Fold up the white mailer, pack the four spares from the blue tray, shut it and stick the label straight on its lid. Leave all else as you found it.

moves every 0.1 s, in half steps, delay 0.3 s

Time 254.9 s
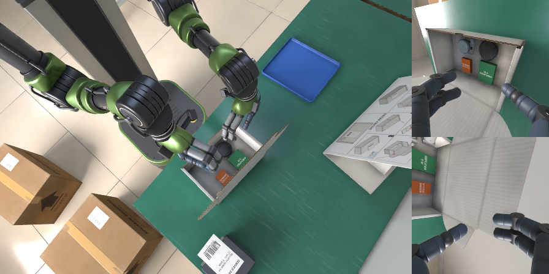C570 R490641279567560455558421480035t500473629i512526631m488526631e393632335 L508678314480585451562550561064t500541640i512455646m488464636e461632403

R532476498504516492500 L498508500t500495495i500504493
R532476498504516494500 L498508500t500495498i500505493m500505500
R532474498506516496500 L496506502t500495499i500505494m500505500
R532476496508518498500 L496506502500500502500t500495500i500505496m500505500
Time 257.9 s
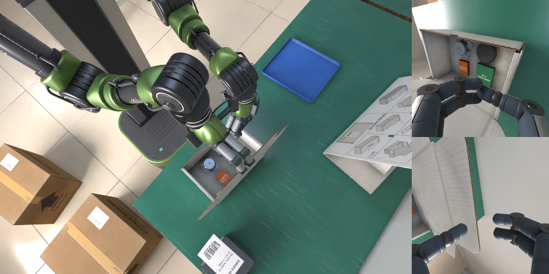C570 R506630277556561444543420457035t500473629i512526631m488526631e412624329 L508683315480585451561550561000t500504628i512494629m488496630e461632404

R504544496508500508500t500505500i500495500m500495500 L498536502t500499499
R496536504506500506500t500504501 L498526502
R492524508504500504500t500503502i500496501m500496501 L498516502
Rt500504501i500496501m500496501 Lm500502499
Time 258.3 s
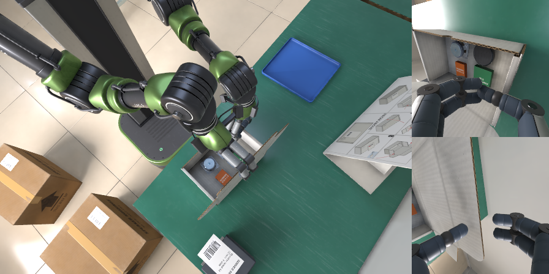C570 R508635275553565445545424454032t500475628i512524630m488525630e414622327 L507688314480585451561550561000t500504629i512494630m488496631e461632404

Rt500506497i500495498m500495498
Rt500502500i500498500m500498500
Rt500505500i500495500m500495500 Li500501499
hold
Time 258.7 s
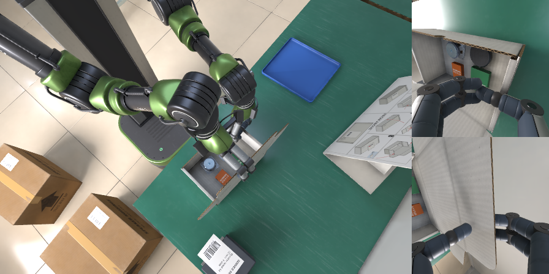C570 R508640276551568447548426452022t500480630i512519631m488519631e414623327 L508690314480585451562550561000t500502627i512493630m488495630e461632404

Ri500495500m500495500
Rt500504500i500495500m500495500
Rt500500501i500495500m500495500
Rt500505497i500496498m500497498
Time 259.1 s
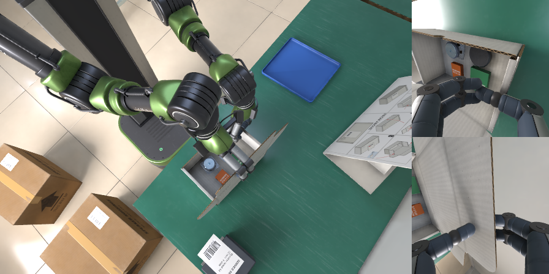C570 R508640276551568447548427452012t500485629i512515631m488515631e414623327 L508690314481585451562549562000t500502627i512493630m488495630e461632404

Rt500513491i500491494m500491494
Rt500519484i500487490m500487490
R496500504496500496500i500486491m500486491
R488500512490500490500t500515491i500485491m500485491
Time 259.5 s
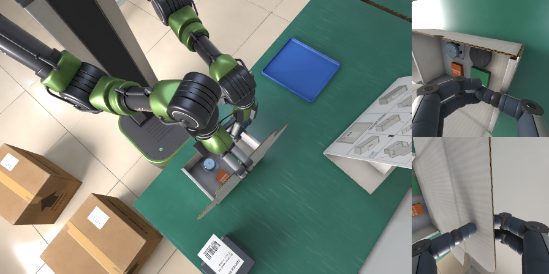C570 R508640276551568448548427452008t500487629i512511631m488512631e414623327 L508690314481585451562549562000t500502627i512493630m488495630e461632404

R480504520482500482500t500511495
R476508524480500478500t500511496i500485490
R476514524478500478500m500485490
R478520522476500478500
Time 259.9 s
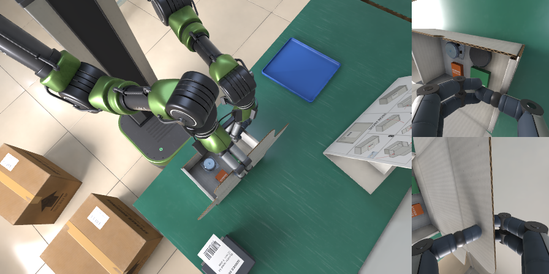C570 R507641277553565446546424454000t500493623i512510630m488511630e413623328 L508690314481585451562549562000t500502627i512493630m488495630e461632404

R478526522476500478500t500510496i500484489m500484489
R480532520476500476500
R482538518476500476500t500508497i500484489 Lm500501500
R486540514476500476500
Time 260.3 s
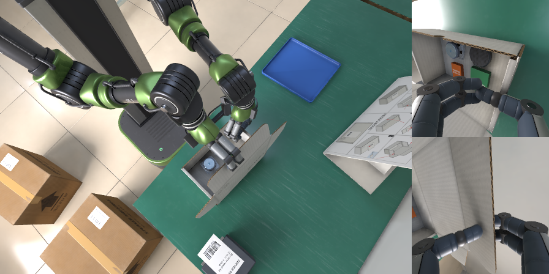C570 R503641281560551439536414464000t500494623i512511630m488511630e402629334 L508690314481585451562549561000t500502627i512493630m488495630e461632403

R488540512476500478500
R490540508476500478500 Lm500502499
R494542506476500478500i500487492m500488493
R496544504478500478500
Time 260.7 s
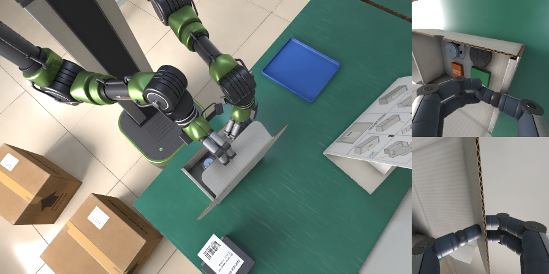C570 R500646283566534433524406476000t500494625i512508628m488508628e390633339 L508690314481585451562549561000t500502627i512493630m488495631e461632403

R498544500478500478500 Lt500502501
R500546498478500480500t500510494i500487491m500487492
R502538498482500484500
R500526500492500492500
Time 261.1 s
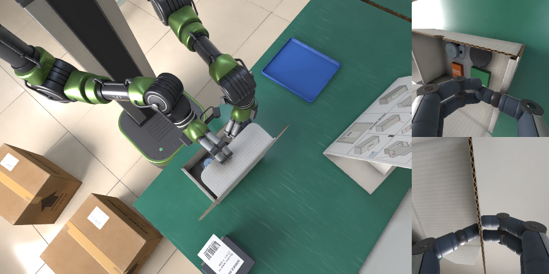C570 R500651284569516430511401488000t500493626i512508629m488508629e381634342 L508690314481585451562549561000t500502627i512493630m488495631e461632403

R498506502502500502500t500506496i500492496m500493496
R496486504512500512500t500500499i500499500m500499500
R494468504520500520500t500499499i500501500m500501500
R496456502524500524500t500498500i500502500m500502500
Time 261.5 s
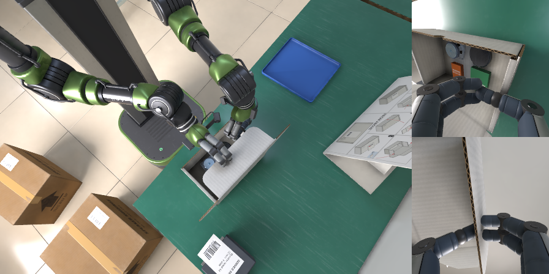C570 R500654284570503429502400498000t500492627i512509629m488509629e378635344 L508690314481585451562549561000t500502626i512494630m488495630e461632403

R498448502526500526500t500496500i500504500m500504500
R498446502526500526500t500491501i500508500m500508500
R492444510526500526500t500487501i500514500m500514500
R480444522526500526500t500489502i500510501m500511501
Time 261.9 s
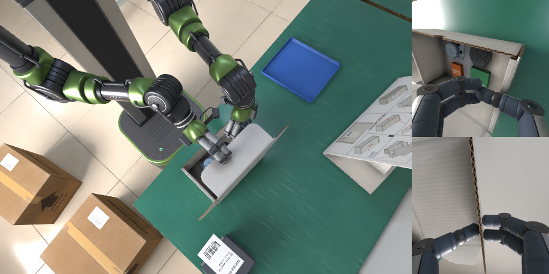C570 R499650284569518430513402487003t500491627i512511630m488511629e380635343 L508690314481585451562549562000t500502626i512494630m488495630e461632403

R466444536526500526500m500506501
R454442548528500526500t500497501
R454452546522500520500
R468470532514500514500
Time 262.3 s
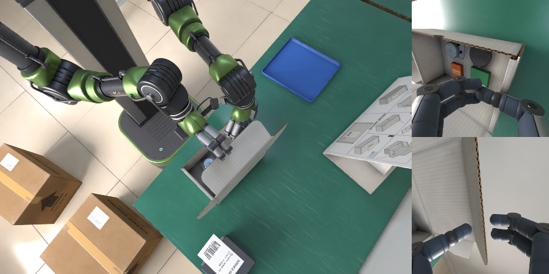C570 R498641286565538434527407473027t500478629i512522630m488523630e387634341 L508690314481585451562549562000t500502626i512494630m488495630e461632403

Rt500499500
hold
hold
hold
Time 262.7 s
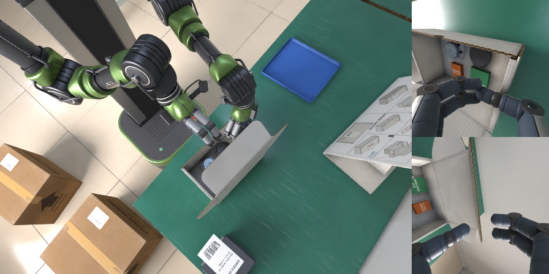C570 R491635293560552439537415463029t500477629i512523630m488523630e391633340 L508690314481585451562549562000t500502626i512494630m488495630e461632403

hold
R492504486508498496500t500495500i500505500m500504500 L510474534494498500500t500502502m500501500
R484512472516498492500m500505500 L524440564488496500500t500508503i500495501m500495501
R478516460522496490500 L534414580484488502500t500518503i500486501m500484501
R474518458524496488500 L534410572482482506500t500521501i500480500m500480500
R472518458524496488500 L532426548480468516500t500520500i500483500m500481500
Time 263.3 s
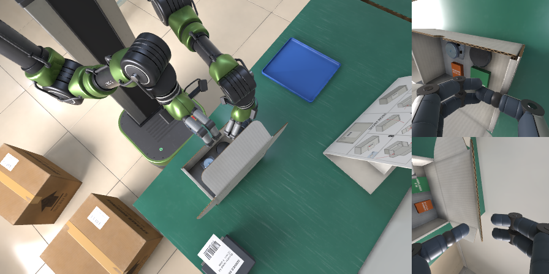C570 R491635293560553440537415462032t500475629i512524631m488524630e391633340 L508690315481585451562549561000t500503627i512494630m488495630e461632404

R472520456526496488500 L530444526478458526500t500511500
R474520456526496490500 L532458506476448536500
R476520454526496490500 L530466498478444540500
R476520456524496490500 L530468492480444542500t500501500
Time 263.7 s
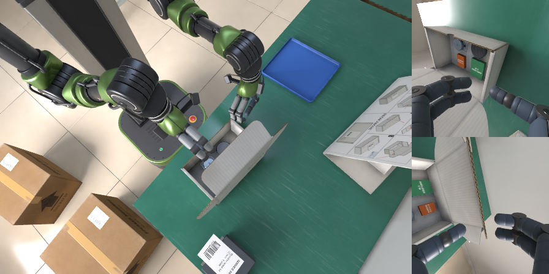C570 R487638286564557449533419452040t500471629i512528631m488528630e388633337 L513676327483579441554557562029t500524629i512477630m488478631e457634413

R474518456524496488500 L528468490480444542500
R474518456524496488500 L528466488482444542500
R474518456526496488500 L528466490484444544500
R474520456526496490500 L530466488488446546500
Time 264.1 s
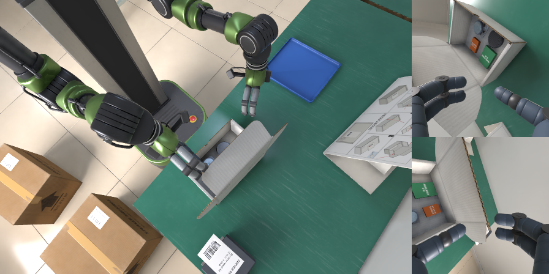C570 R484642279569560459530425441040t500471629i512528631m488528630e386633335 L519670327488568427521573565039t500529630i512472631m488472631e459634414

R474520456526496490500 L530468488490448548500
R474520456524496490500 L532466486492450550500
R474520456524496490500 L530466488492450550500
R474520456524496490500 L532462486494450552500
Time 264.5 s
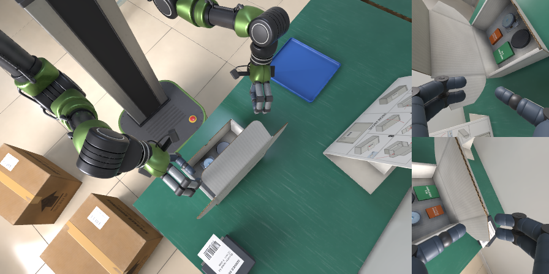C570 R480645272574560470527433431040t500471629i512528631m488528630e386633331 L524664325498558419481580558040t500529630i512472631m488472631e462634413

R474520458524496490500 L530464488496452552500
R476518460524498490500 L530466486498458550500
R480516466520498490500 L528470488500464546500
R484512474516498492500 L522476490500474536500
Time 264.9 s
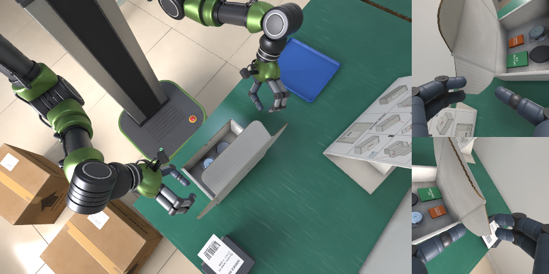C570 R476648264577560480525442423040t500471629i512528631m488528630e386632326 L530658322506555417445571543040t500529630i512472631m488472631e467632410

R490508482510498496500 L514482496500482526500
L506488500500490514500
R496500498502500500500 L502494502
hold
